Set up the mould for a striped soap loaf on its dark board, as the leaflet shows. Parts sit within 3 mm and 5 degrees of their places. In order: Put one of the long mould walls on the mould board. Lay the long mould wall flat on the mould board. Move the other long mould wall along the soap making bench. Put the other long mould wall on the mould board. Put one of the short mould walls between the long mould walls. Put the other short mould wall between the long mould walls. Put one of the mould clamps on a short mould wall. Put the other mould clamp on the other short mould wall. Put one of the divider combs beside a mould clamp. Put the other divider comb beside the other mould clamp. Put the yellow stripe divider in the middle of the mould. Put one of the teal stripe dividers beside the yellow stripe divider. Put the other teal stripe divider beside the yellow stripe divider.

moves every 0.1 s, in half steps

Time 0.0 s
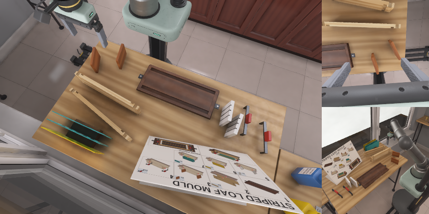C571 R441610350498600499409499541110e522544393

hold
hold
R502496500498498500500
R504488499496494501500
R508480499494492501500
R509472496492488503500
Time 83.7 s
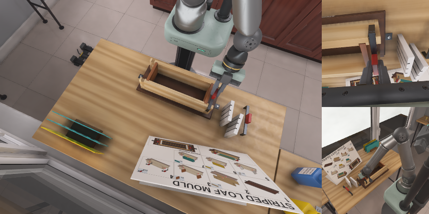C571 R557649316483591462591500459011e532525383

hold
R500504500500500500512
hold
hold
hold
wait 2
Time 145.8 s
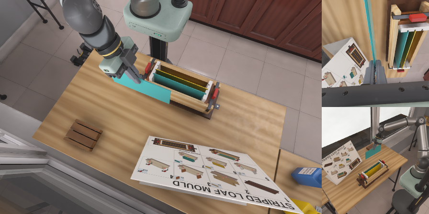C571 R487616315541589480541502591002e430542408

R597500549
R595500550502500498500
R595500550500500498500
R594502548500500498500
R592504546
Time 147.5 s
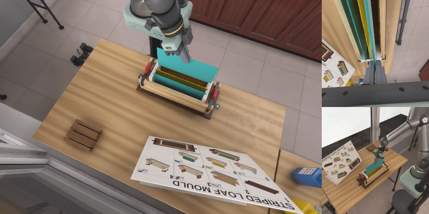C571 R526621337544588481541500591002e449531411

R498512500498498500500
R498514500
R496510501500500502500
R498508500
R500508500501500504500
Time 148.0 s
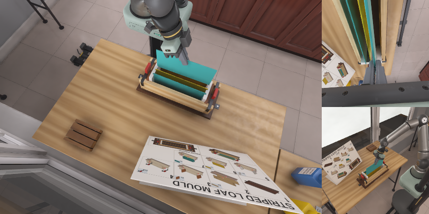C571 R526624337543588481540500591002e449531410

R502508500503500504500
R504508499503500504500
R504510499
R502508500500500502500
R500504500
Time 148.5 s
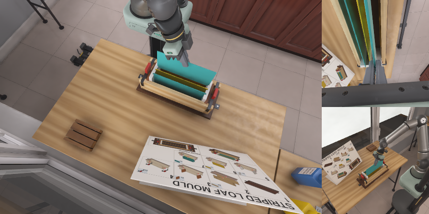C571 R526627337540590482540500592002e451531408

hold
R500500500
hold
R500502500
R500516500
R500532500
R500544500
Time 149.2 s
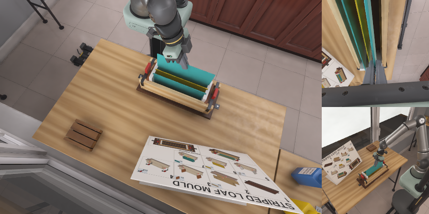C571 R526630337540590482540500592002e451532406

R500552500
R500556500
R500556500
R500546500
R500536500
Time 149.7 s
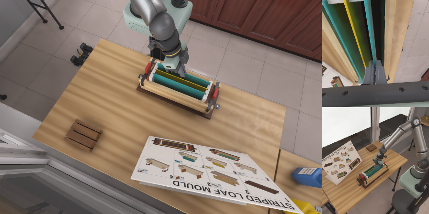C571 R526646336540590482540500592002e453536397

R500524500
R500514500
hold
hold
hold
R500502500500500500513
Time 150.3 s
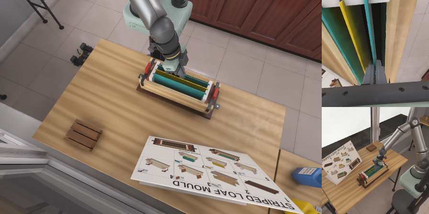C571 R526648336540590482540500592002e454537395

hold
hold
hold
hold
hold
R500480500
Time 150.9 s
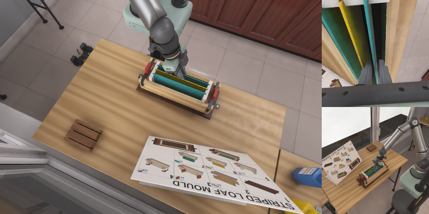C571 R526648337540590482540500592015e454537395

R500456500
R499432504
R498414509500500500540
R495406515500500500540
R493410518500500500540e487480563
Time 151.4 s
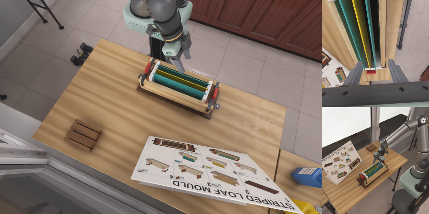C571 R525627339540590482541501591069e452530408

R495428517500500500525e489486551
R496446511e494490536
R499466508e496494521
R499482504e498498511
Re499500504
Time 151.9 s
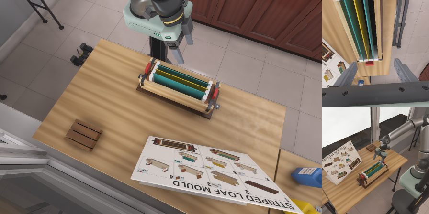C571 R525616341540590482541501591080e450528418

hold
hold
hold
hold
hold
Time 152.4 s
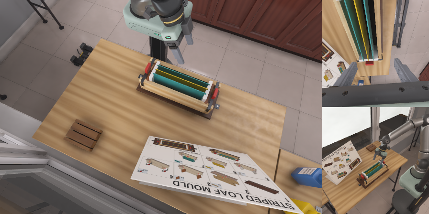C571 R525616341540590482541501591080e450528418

hold
hold
hold
hold
hold
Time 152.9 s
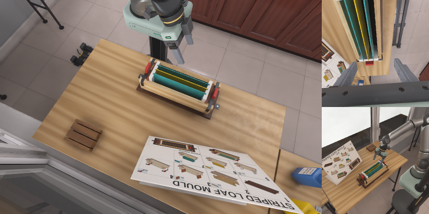C571 R525616341540590482541501591080e450528418

done
